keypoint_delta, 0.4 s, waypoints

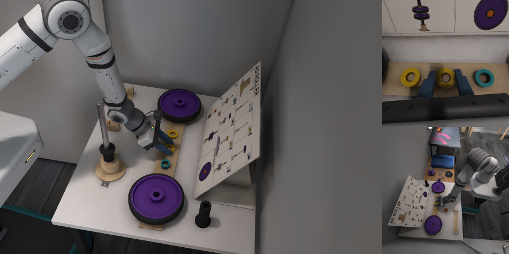R -8 927 761, 69 72 -3, -4 0 -100, 37. Camera 952, 5 73 68, 100 -7 0

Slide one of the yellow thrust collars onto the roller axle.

R497455500498499460501499534
